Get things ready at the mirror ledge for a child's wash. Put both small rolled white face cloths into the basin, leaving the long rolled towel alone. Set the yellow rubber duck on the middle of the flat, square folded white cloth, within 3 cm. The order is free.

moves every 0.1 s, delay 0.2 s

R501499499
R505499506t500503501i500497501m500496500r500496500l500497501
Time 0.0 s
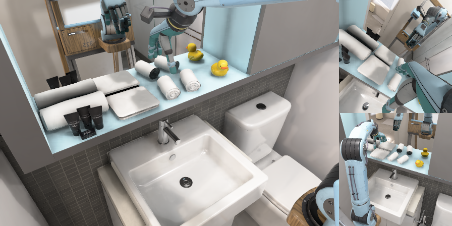C539 R494584411500600500445500583096t515488623i521606624m504606625r487607622l472604602e591520339

R513499516501500500500t500507501i500493501m500493500r500493500l500495503
R523499529502500501500t500510501i500490501m500490500r500490500l500493504
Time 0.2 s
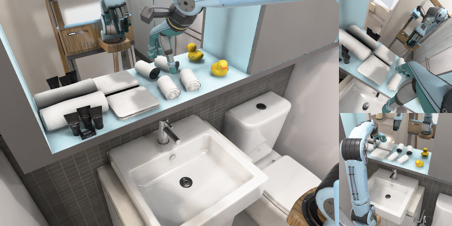C539 R494584411500600500445500583096t515488623i521606624m504606625r487607622l472604602e591520339

R531499538t500511500i500490500m500489500r500490500l500494503
R538499544503500501500t500510500i500490500m500489500r500489500l501494503
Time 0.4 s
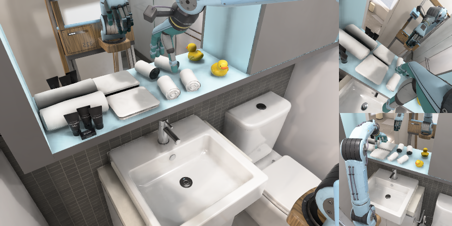C539 R496584415500600500445500583093t515493624i521600626m504601625r488601622l472601604e592520339

R542501548503500501500t500502500i500499500m500499500r500494500l501495502
R544502548503500501500t500511501i500494501m500497500r500494500l500493502
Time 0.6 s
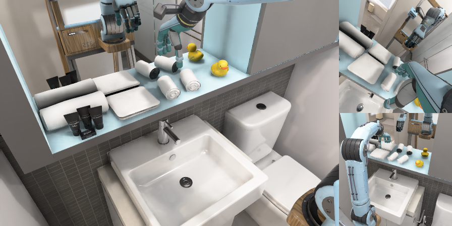C539 R501584422499600502445498583079t515500624i521593625m504594625r488595622l472596606e593520339

R546504548503500501500t500503500i500499500r500499500l500501500
R547506547503500501500t500504500i500497500m500495500r500497500l500501500
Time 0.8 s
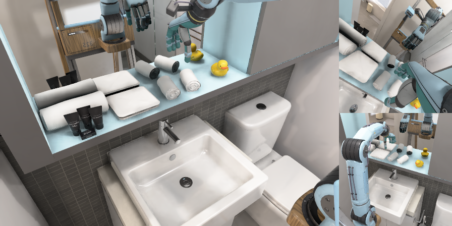C539 R508584430499600503445496583075t515502624i521592626m504592625r488590622l473593608e594520340

R548508545504500501500i500498499m500496500l500499501
R549510544504500501500t500506500i500498500m500498500l500495502
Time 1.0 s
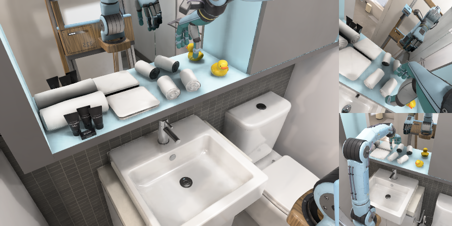C539 R514585437498600505444495583067t515508625i521589626m504591625r488588622l472591608e594520341

R551511542504500501500t501518499i500492500m500496500l500496501
R552513540503501501500t500501500i500499500m500499500l500499500
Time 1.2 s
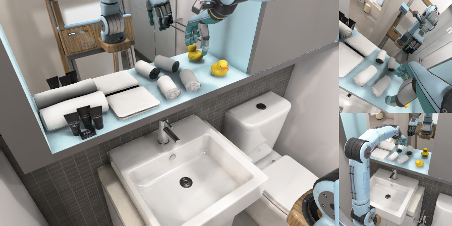C539 R522586445498600506444493583066t515507625i521588626m504588625r488587622l472593608e595520343

R552515538503501501500t500494500
R549520535503500501500t499489500l500502499
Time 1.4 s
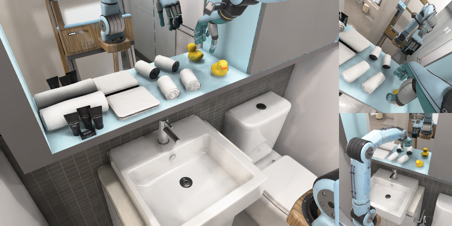C539 R533589455497600509444491583053t516517624i521584626m504586625r488587622l473588610e596521345

R544525531503500501500l500502499
R534529524503500501500i500501500
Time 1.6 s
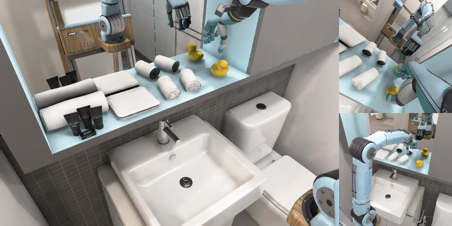C539 R539591460496599510445489583058t515513625i521585626m504586625r488587622l473586610e597521348

R522530517l499502499
R511524509l499504499
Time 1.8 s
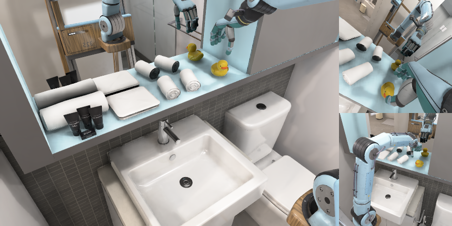C539 R549596467495599512445487583063t515508625i521586625m504586625r488587622l474585610e598522352

R504514504
hold
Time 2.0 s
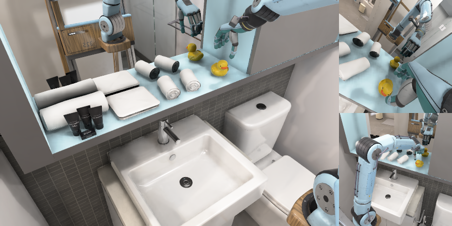C539 R552602470495599513445486582064t515507624i521586625m504586625r488587622l474584611e599522355

Rl499503499
hold
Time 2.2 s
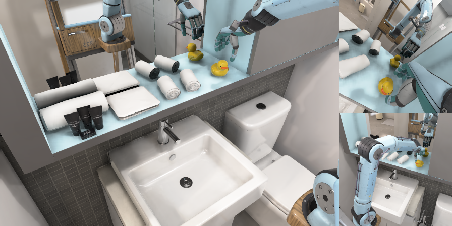C539 R553604471495599513445486582064t515507624i521586625m504586625r488587622l473587610e599523357

Rl499502499
Rl499503499
Rl499504499
R499498498
R499497497l500503499
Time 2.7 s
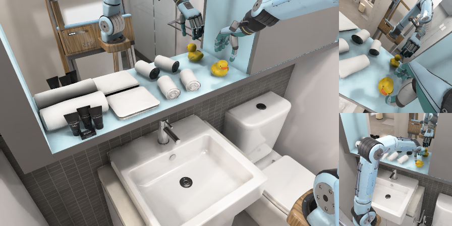C539 R553604471495599513445486582064t515507624i521586625m504586625r488587622l473586610e599523357

Rl501500500
hold
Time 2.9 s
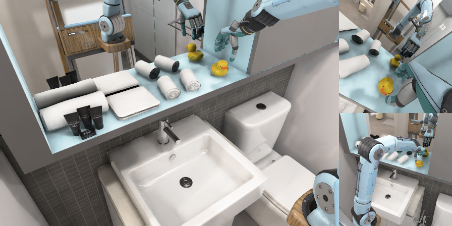C539 R553604471495599513445486582064t515507624i521586625m504586625r488587622l472589609e599523357

Rl500499500
hold
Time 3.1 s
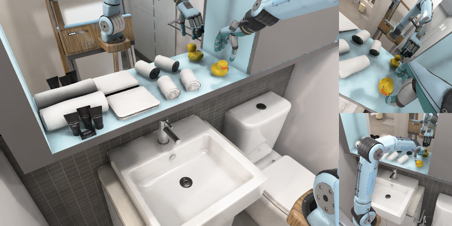C539 R553604470495599513445486582064t515507624i521586625m504586625r488587622l472590609e599523357

Rl500501500
R500502500l500502499
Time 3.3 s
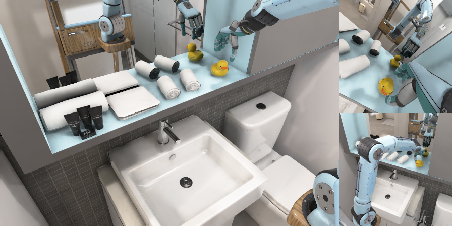C539 R553604470495599513445486582064t515507624i521586625m504586625r488587622l473589609e599523357

R500510501
R500520503
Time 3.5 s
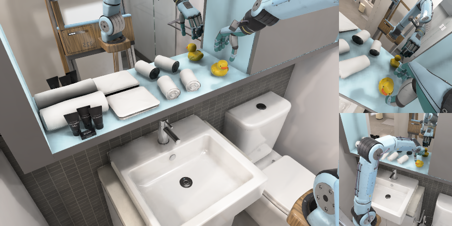C539 R553604470495599513445486582064t515507624i521586625m504586625r488587622l473586610e599523357

R500527504l499502499
R500528505l499502499
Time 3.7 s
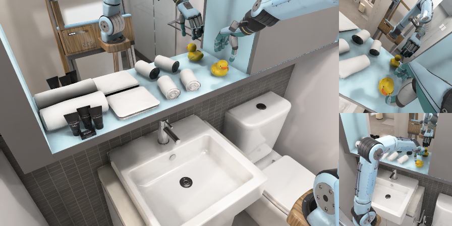C539 R553605471495599514445486582064t515507624i521586625m504586625r488587622l473586610e599523358

R501524504
R500517502l499502499
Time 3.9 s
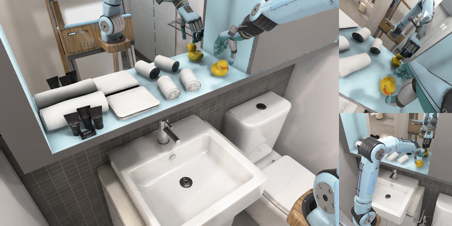C539 R552609471495599513445486582064t515507624i521586625m504586625r488587622l474585610e599524360

R500510501l499505499
hold
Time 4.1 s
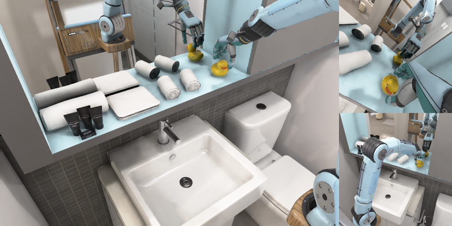C539 R553614472495599513445486582064t515507624i521586625m504586625r488587622l474584611e599525363

hold
Rl499503499
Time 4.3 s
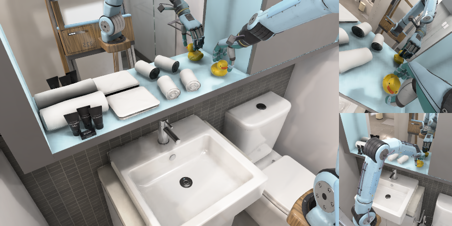C539 R553617473495599513445486582064t515507624i521586625m504586625r488587622l473584611e599525364

hold
Rl500502499
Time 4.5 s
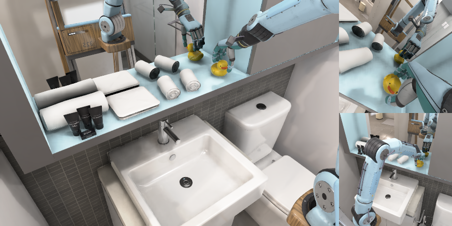C539 R552617473495599513445486582064t515507624i521586625m504586625r488587622l473587610e599525365

Rt500504500i500496500m500496500r500496500l500499500
R500500499t500507500i500493500m500493500r500493500l500496499
Rt500510500i500490500m500490500r500490500l499494499
R500501499t500511500i500489500m500489500r500489500l499494499
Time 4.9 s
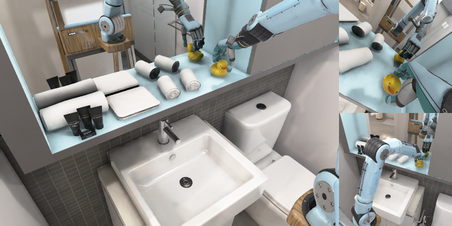C539 R552617473495599513445486582061t515509624i521584625m504584625r488585622l473585610e599525365

Rt500511500i500489500m500489500r500489500l500493499
Rt500505500i500495500m500499500r500495500l500496500
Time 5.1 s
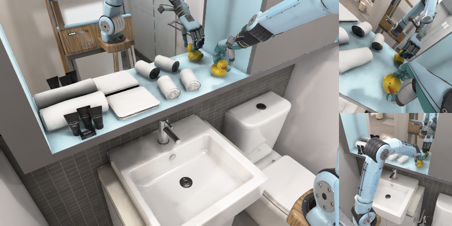C539 R552617473495599513445486582048t515515625i521578626m504578625r488578622l473581609e599525365

R501500499t500502499i500499499m500499499r500496500l500495500
Rt500508499i500497499m500498499l500495500
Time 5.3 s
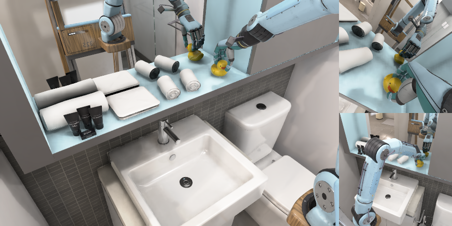C539 R552617473495599514445486582042t515517625i521574626m504575626r488573622l472578609e600525365

Rt501513498i500494499m500495499l500495500
Rt501514498i500493499m500495499
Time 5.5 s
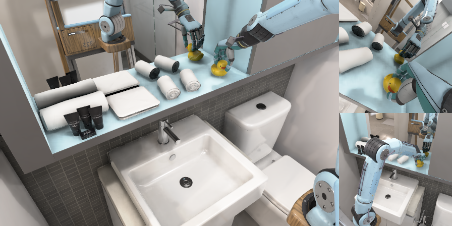C539 R552617473495599514445486582043t515517625i521573626m504576626r488571622l472576609e600525365

R500497498t501515498i499491499m500493499r500499500l500498500
R499487497t500514497r500498500l500498500
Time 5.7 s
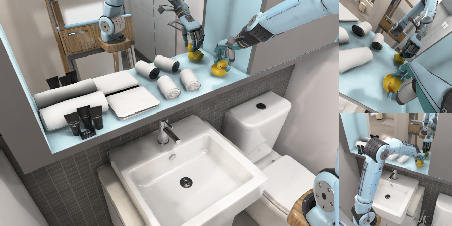C539 R553617473495599514445486582041t515518625i521573625m504576625r488569622l472571609e600525365

R496474494
R491459489t500512498i500492499
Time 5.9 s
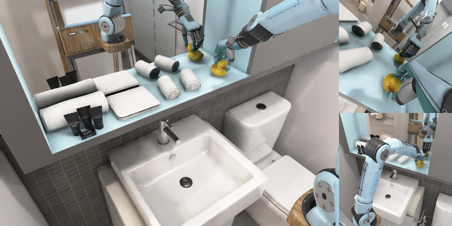C539 R553617473495599513445486582041t515519625i521573625m504575626r488569622l472571609e600525365

R484452484500498500500t500510499i500494499
R474454479500493500500
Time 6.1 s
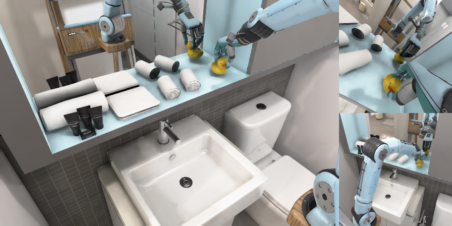C539 R552614473495599513445486582040t515519624i521573626m504575626r488568622l472569609e599525363

R466463475500487500500t500511498m501495498
R456476471500482500500
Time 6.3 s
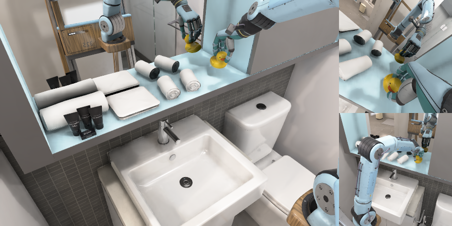C539 R549604469495599513444486582041t515518625i521572626m504575626r488567622l472569609e598523358

R450486468500479500500
R444493466500477500500
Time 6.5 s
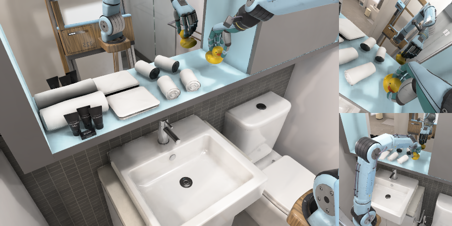C539 R545599466494599513440486579041t515518625i521572626m504574626r488567622l472569609e598522355

R442496465500477500500
R441498464500477500500
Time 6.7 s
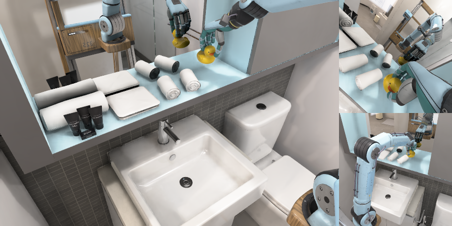C539 R534596460493599512428486568041t515518624i521572626m504575625r488567622l472569609e597522353

R441498464500477501500
R441499464500477501500
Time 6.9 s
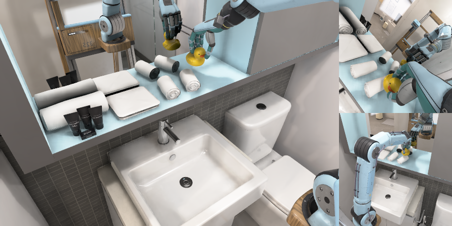C539 R524596454491599511419486558041t515518624i521572626m504575625r488567622l472569609e596522354

R440499465500477501500
R441498465500477500500
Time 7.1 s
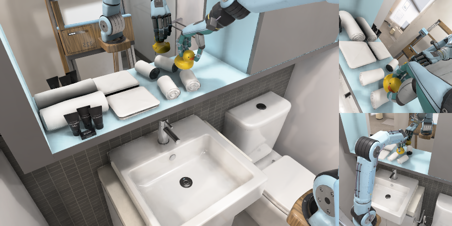C539 R514596447490599510412486546041t515518624i521572626m504575625r488567622l472569609e595523355

R441499465500477500500
R442499465500477500500
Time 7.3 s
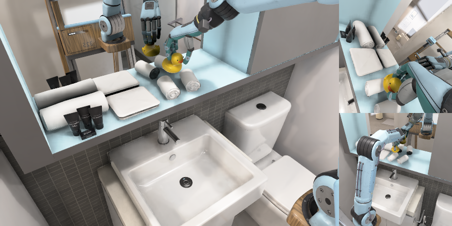C539 R503596441488599508407486534041t515518624i521572626m504575625r488567622l472569609e593523357

R443502466499477501500
R449510470499479501500
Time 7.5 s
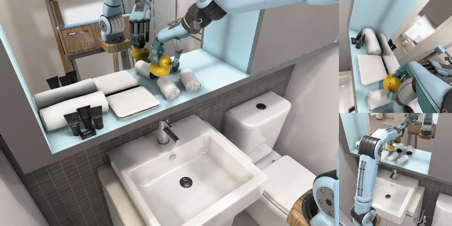C539 R493596435488599507403487521041t515518624i521572626m504575625r488567622l472569609e590525360

R456520474500482501500
R467530480500488500500t501512498i500494498
